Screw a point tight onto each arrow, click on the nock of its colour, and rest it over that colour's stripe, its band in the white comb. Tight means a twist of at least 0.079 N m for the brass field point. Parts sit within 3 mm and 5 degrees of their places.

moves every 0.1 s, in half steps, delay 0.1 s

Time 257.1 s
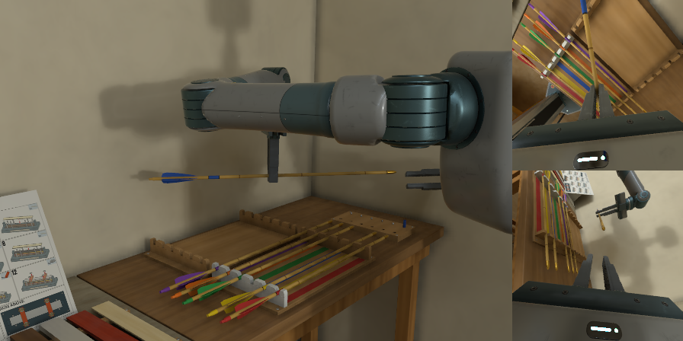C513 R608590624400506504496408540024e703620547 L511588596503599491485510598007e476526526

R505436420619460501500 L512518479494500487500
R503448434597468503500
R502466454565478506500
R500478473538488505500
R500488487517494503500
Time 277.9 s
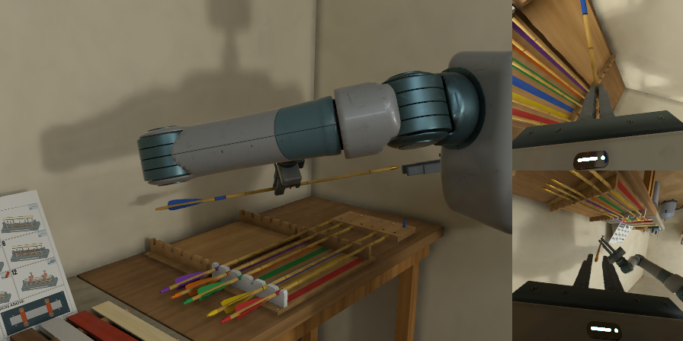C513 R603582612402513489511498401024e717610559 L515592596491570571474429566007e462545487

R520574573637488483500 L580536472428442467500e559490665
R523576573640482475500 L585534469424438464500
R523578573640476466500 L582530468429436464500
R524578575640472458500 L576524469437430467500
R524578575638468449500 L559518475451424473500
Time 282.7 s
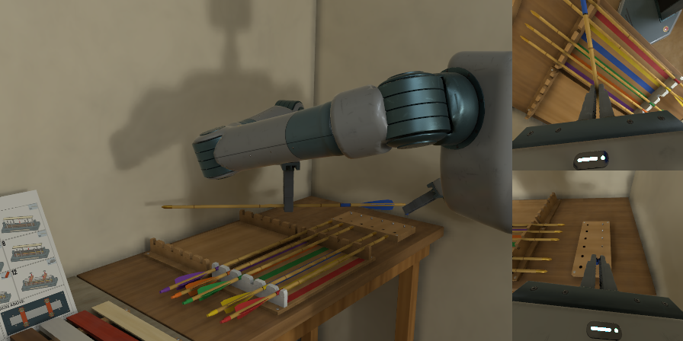C513 R618623654437562547571521567008e723600569 L522608602501600500506500400007e481552527

R522444418425590579500 L505498506
R524444414419592580500 L512498516
R525446412411588582500 L524498530
R525448412408582581500 L533498544
R517452413408572581500 L540498554
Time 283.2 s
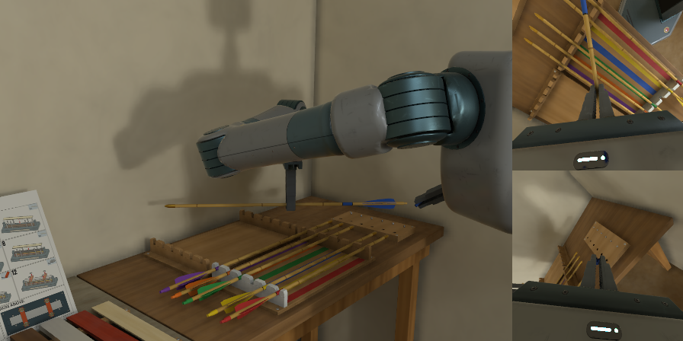C513 R622612637437554556562578493008e710619544 L524608605501600500506499400007e483552530

R508456418413560577500 L543498555
R490466431430546566500 L537498547
R476476447447532551500 L529498535
R470488466469520531500 L517498521
R475494481
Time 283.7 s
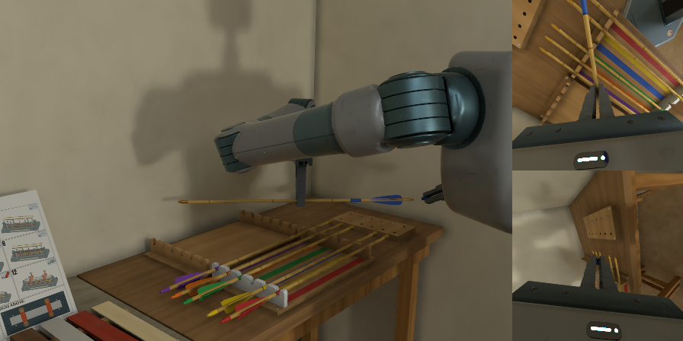C513 R622605623432551552509577437008e688627529 L531608615501600499506499400007e492551539

R485496492
hold
L502496499
hold
hold
hold
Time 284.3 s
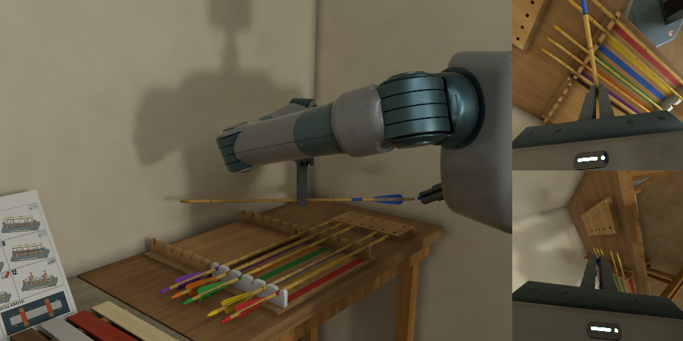C513 R619604622431550552504574433008e683628527 L532608616501600500506500400007e493551540

R500500500
R500502500
R496502500
R490500498
R483500497
R476498496
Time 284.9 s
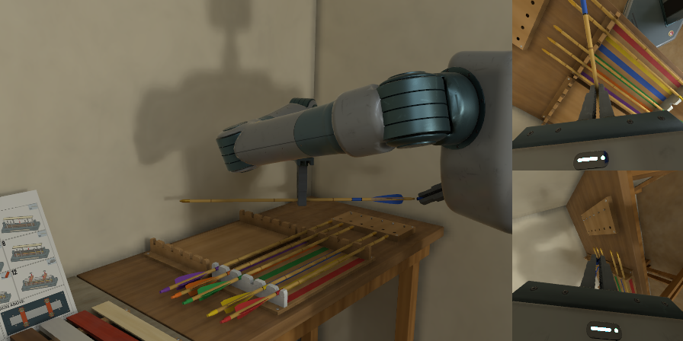C513 R618605622431550552504575433008e683628527 L532608616501600500506500400007e493551540

R471498496
R471498496
R471498496
R473498495
R473496495
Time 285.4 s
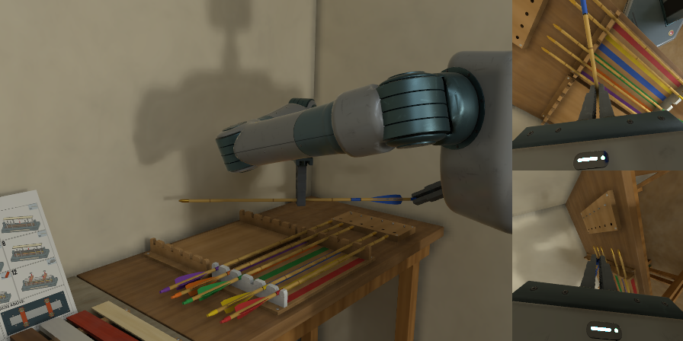C513 R614605622432551553504574433008e678628527 L531608616501600500507500400007e493551540

R477496494
hold
hold
R488498495
R494498496
R504498498
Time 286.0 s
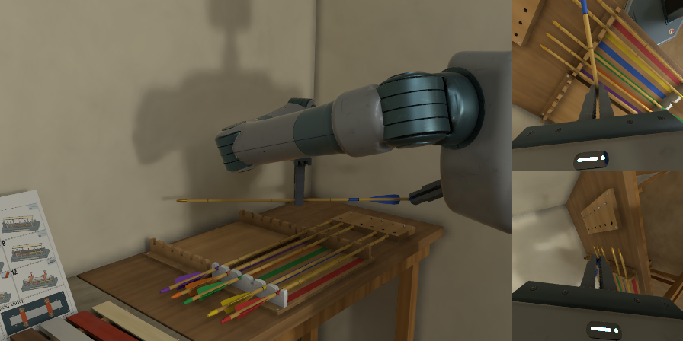C513 R612605622433551553504575434008e676629527 L530608616500600500507500400007e492551540

R513498498
R517498498
R517498498
hold
hold
